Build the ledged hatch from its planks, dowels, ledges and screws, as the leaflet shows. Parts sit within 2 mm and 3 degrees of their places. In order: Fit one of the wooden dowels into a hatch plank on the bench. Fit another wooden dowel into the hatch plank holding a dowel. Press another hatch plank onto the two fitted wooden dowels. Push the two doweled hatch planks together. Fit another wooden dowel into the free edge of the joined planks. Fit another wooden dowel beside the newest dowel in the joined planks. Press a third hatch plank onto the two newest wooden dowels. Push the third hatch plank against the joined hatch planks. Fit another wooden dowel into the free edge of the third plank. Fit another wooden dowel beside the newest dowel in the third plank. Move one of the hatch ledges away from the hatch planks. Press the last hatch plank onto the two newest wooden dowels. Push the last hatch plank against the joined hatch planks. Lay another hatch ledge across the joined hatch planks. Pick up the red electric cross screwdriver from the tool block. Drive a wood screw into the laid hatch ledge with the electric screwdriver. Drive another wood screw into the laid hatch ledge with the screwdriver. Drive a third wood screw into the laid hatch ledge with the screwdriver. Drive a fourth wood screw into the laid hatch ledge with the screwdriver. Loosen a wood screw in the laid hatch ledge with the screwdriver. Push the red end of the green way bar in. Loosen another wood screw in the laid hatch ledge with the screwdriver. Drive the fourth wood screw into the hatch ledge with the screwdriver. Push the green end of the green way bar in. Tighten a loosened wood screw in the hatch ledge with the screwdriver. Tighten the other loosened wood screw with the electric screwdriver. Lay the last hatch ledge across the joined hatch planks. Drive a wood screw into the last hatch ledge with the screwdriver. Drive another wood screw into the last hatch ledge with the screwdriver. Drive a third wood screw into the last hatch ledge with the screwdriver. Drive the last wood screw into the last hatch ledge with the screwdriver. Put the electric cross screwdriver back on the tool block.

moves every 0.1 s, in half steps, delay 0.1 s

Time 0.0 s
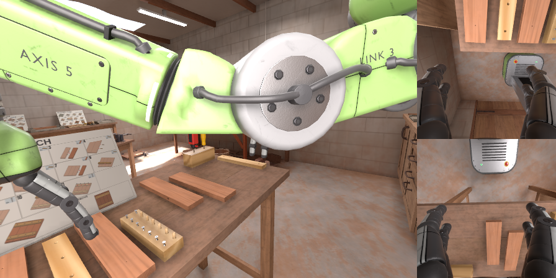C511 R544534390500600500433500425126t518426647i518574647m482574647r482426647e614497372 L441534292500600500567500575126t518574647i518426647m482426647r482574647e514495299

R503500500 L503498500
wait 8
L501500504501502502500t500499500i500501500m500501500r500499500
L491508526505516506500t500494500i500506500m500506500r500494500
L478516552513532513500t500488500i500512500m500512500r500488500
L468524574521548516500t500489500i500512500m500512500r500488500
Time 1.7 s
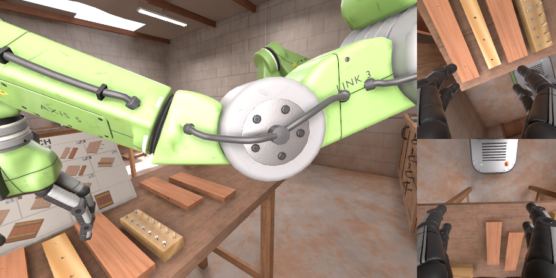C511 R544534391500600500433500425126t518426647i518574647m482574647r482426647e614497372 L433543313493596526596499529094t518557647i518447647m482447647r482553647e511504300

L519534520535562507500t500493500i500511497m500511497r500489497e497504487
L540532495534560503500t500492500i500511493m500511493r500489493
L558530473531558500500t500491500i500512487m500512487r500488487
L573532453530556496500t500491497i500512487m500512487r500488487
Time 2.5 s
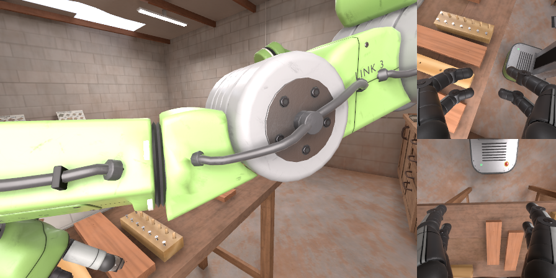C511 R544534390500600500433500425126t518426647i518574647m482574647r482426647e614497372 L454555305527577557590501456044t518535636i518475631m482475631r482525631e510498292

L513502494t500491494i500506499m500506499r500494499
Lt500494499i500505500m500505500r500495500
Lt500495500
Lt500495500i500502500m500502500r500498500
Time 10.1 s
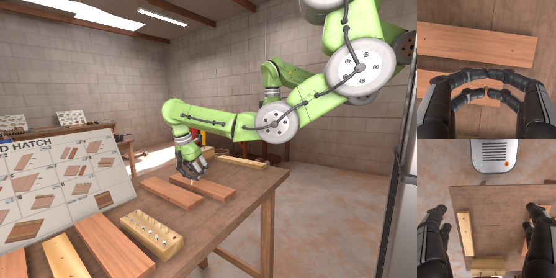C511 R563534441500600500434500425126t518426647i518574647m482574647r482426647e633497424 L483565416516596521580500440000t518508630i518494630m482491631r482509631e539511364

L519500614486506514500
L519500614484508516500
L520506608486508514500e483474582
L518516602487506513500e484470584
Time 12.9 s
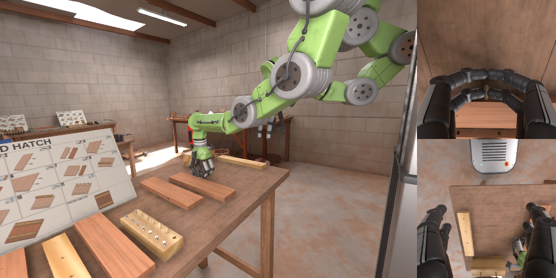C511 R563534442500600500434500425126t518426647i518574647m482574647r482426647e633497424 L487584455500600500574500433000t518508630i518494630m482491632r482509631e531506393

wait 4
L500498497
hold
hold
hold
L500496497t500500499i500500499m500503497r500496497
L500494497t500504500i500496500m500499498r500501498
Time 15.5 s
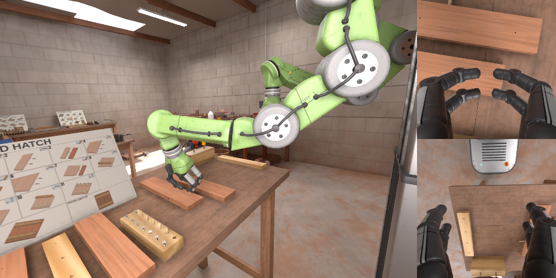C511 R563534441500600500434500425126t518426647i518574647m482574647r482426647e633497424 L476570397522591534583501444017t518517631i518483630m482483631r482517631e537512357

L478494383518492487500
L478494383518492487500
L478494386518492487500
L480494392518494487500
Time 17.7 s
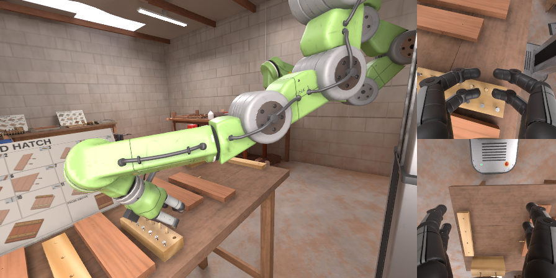C511 R563534441500600500434500425126t518426647i518574647m482574647r482426647e633497424 L468568359531577556588500452017t518517631i518483630m482483631r482517631e522505342

L503534500
L503528500
L503514500
L503504500
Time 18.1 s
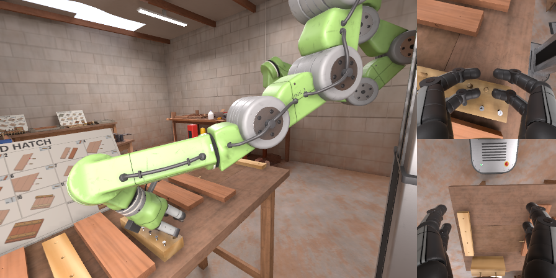C511 R563534441500600500434500425126t518426647i518574647m482574647r482426647e633497424 L469575359531576557588500452017t518517631i518483630m482483631r482517631e521507342

hold
L503498500
Lt500497500i500503500m500503500r500497500
Lt500495500i500505500m500505500r500495500
Lt500495500m500505500r500495500
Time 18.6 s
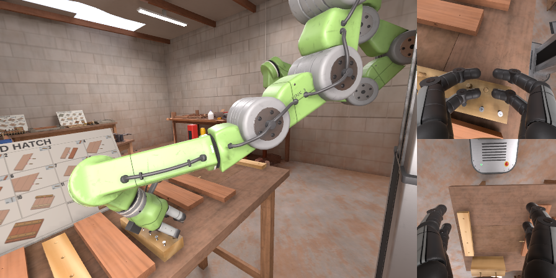C511 R563534441500600500434500425126t518426647i518574647m482574647r482426647e633497424 L468575359531577556588500452012t518514631i518486631m482485631r482515631e522507342

Lt500496500i500505500m500505500r500495500
Lt500497500i500505500m500505500r500495500
Lt500497500i500505500m500505500r500495500
Lt500496500i500505500m500505500r500495500
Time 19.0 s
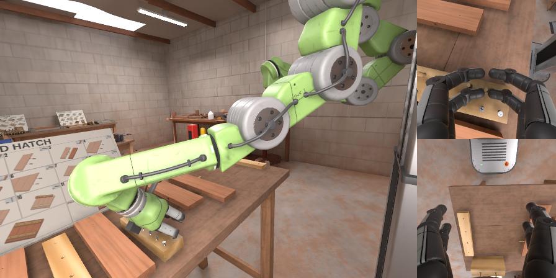C511 R563534441500600500434500425126t518426647i518574647m482574647r482426647e633497424 L468575359531577556588500452002t518509631i518491631m482491631r482509631e522507342

Lt500496500i500505500m500501500r500499500
L503496500t500496500m500501499r500500499
L503482500t500500499i500502498m500505497r500496497
L503466500t500500498i500503497r500495497
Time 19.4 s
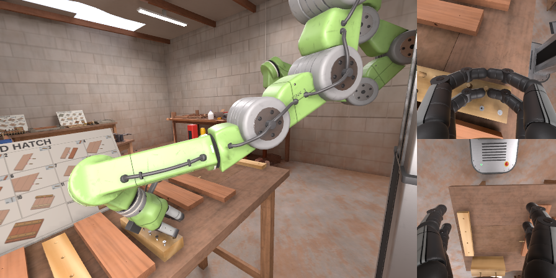C511 R563534441500600500434500425126t518426647i518574647m482574647r482426647e633497424 L468574359531577556588500452000t518507631i518494631m482491632r482509631e522507342

L505458506498500501500
L509458514497500503500
L519466536493502504500i500502499
L531476560488506507500
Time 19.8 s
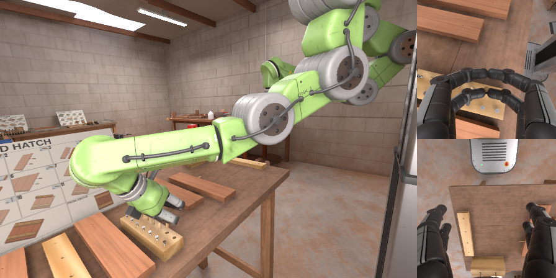C511 R563534441500600500434500425126t518426647i518574647m482574647r482426647e633497424 L470566362529579554588500452000t518508630i518495630m482491632r482509631e526506344

L543488584484508508500
L551494598481508511500
L552498603480508514500
L552500603480508514500
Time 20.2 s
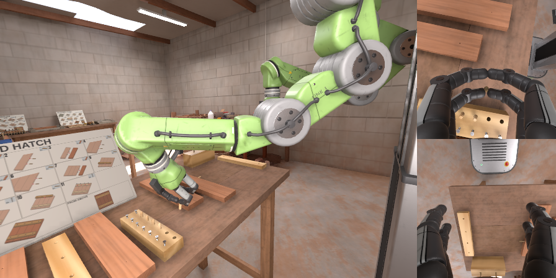C511 R563534441500600500434500425126t518426647i518574647m482574647r482426647e633497424 L477565378526587543585500448000t518508630i518495630m482491632r482509631e536509351

L552502603482508513500
L553502601482508513500
L552500603482508515500m500505497
L552500603482508515500
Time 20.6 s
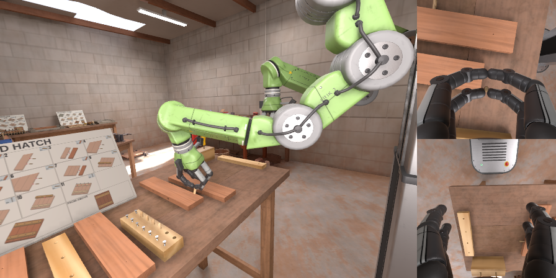C511 R563534441500600500434500425126t518426647i518574647m482574647r482426647e633497424 L489565402518595526582500442000t518508630i518495630m482491632r482509631e548513356

L552500603482508515500
L552502603483508514500
L550502601483508514500
L549504600483510514500
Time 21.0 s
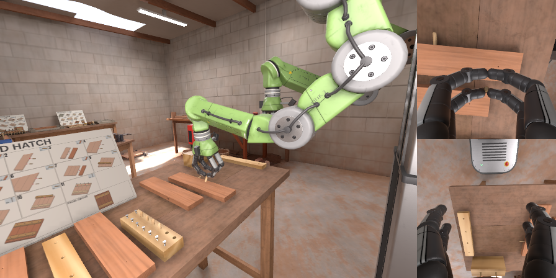C511 R563534441500600500434500425126t518426647i518574647m482574647r482426647e633497424 L499566422509599511578500438000t518508630i518495630m482491632r482509631e548514363

L547512594484508516500
L542524582486506514500
L529540554492504509500
L515554527
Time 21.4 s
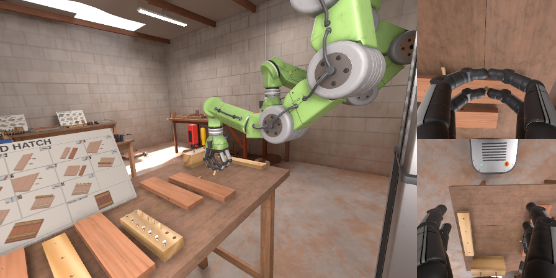C511 R563534442500600500434500425126t518426647i518574647m482574647r482426647e633497424 L506571439500600500575500434000t518508630i518495630m482491632r482509631e547514373

L508558509500502500500
L507554505
L508540506
L509528508
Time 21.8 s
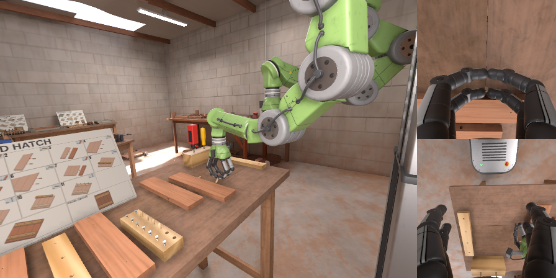C511 R563534441500600500434500425126t518426647i518574647m482574647r482426647e633497424 L508582441500600499574499433000t518508630i518495630m482491632r482509631e547516375

L509520511
L512520508
L508512506
hold
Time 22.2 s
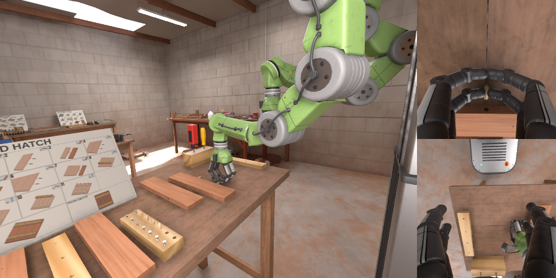C511 R563534442500600500434500425126t518426647i518574647m482574647r482426647e633497424 L510585443500600500574500433000t518508630i518495630m482491631r482509631e547517376

Le500484497
Le500484497
hold
hold
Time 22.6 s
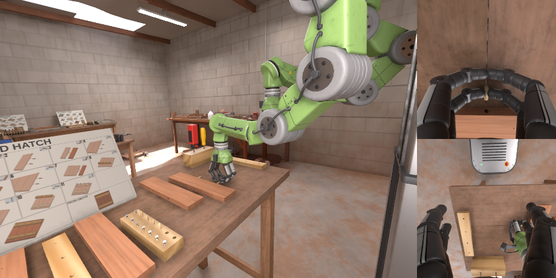C511 R563534441500600500434500425126t518426647i518574647m482574647r482426647e633497424 L510585443500600500574500433000t518508630i518495630m482491631r482509631e547515376

L495494491
L489490483
L486490483
L487494485
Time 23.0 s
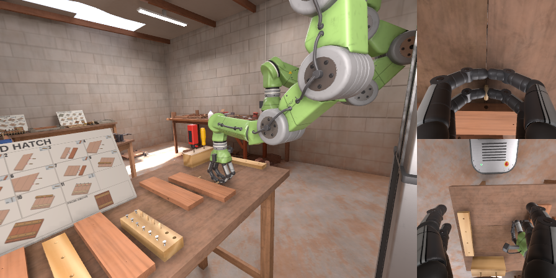C511 R563534442500600500434500425126t518426647i518574647m482574647r482426647e633497424 L508584442500600500574500433000t518508630i518495630m482491631r482509631e547516375

L491498486
L493498488
L495498491
L495498494
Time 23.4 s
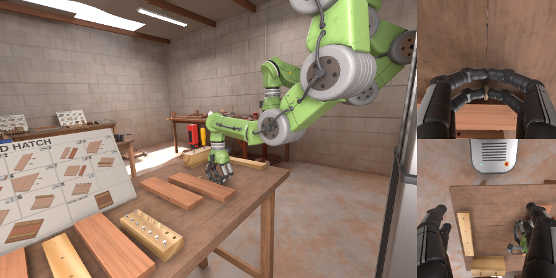C511 R563534442500600500434500425126t518426647i518574647m482574647r482426647e633497424 L506584439500600500574500433000t518508630i518495630m482491631r482509631e546516374

L495500494
L495500494
hold
L500498497
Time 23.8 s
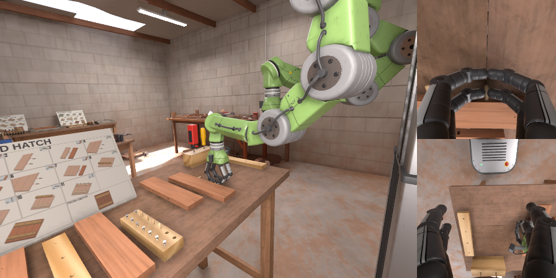C511 R563534442500600500434500425126t518426647i518574647m482574647r482426647e633497424 L505584438500600500575500433000t518508630i518495630m482491631r482510631e546516373

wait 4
L500498497
hold
hold
hold
L500498497t500502502i500498502m500502500r500498500
L500496497t500516511i500483511m500486509r500513509
Lt500535516i500465515m500470513r500533514
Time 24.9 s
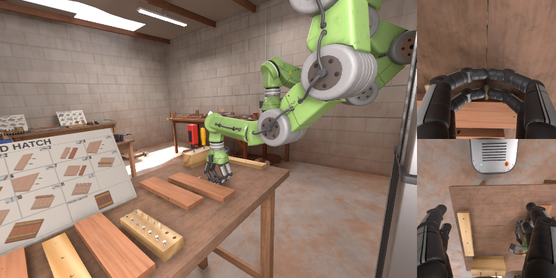C511 R563534442500600500434500425126t518426647i518574647m482574647r482426647e633497424 L505584438500600500574500433000t518508630i518494630m482491631r482509632e546516373

L502492499t500538513i500460513m500464512r500540513
L501474502500502500500t500529506i500470506m500470507
L500460503500508500500t500520501r500521502
L491450520501524502500t500507499r500508500
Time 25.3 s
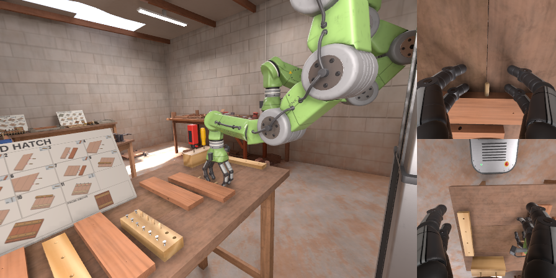C511 R563534442500600500434500425126t518426647i518574647m482574647r482426647e633497424 L505580438500600500574500432080t518549647i518453647m482454646r482548647e546514373

L484458537500540500500t500500499r500501499
L478468552498556501500r500498500
L472474560498566501500r500498500
L468478552500570500500
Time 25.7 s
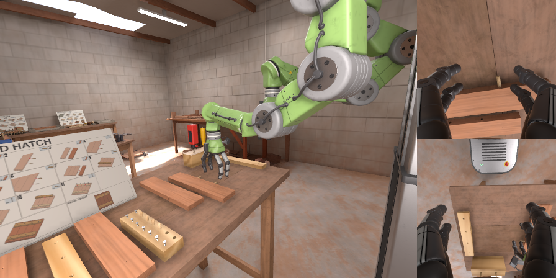C511 R563534441500600500434500425126t518426647i518574647m482574647r482426647e633497424 L501573446499600500549500413086t518551646i518450646m482450647r482552647e541509383

L465478542500570500500
L461480528500570500500
L456480513500570500500
L449480495501570502500
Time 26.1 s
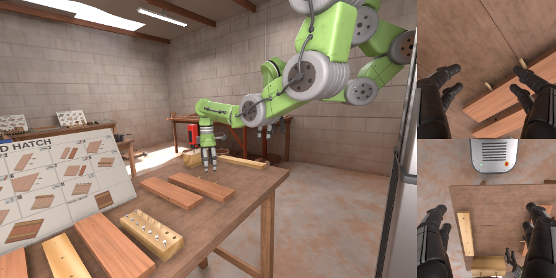C511 R563534442500600500434500425126t518426647i518574647m482574647r482426647e633497424 L494569454500600499507499400085t518551646i518450646m482450647r482551647e536504389

L446480482501570502500
L443480472500570500500
L443482466500568500500
L453486469500554500500
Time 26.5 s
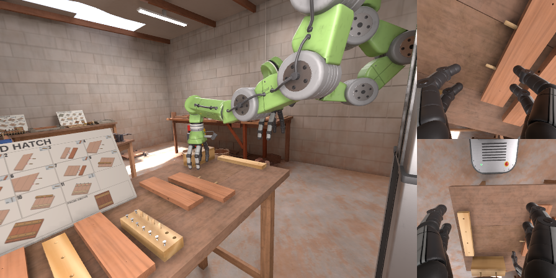C511 R563534442500600500434500425126t518426647i518574647m482574647r482426647e633497424 L483565452500600500459500409085t518551646i518450646m482450647r482551647e530500391

L465488477500540500500
L483492488500522500500
hold
L502498499
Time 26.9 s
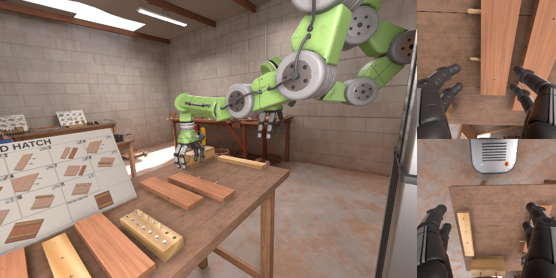C511 R563534441500600500434500425126t518426647i518574647m482574647r482426647e633497424 L475563447500600500433501426085t518551646i518450646m482450647r482551647e526498389

hold
L499500496
L485506482
L468514462
L449522441
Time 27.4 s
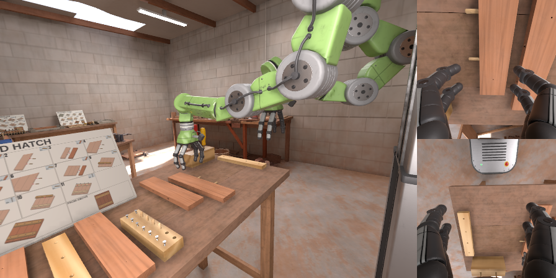C511 R563534442500600500434500425126t518426647i518574647m482574647r482426647e633497424 L473564445500600500433500426085t518551646i518450646m482450647r482551647e525498388

L437528427
L430532423
L433532426500500503500
L446538438
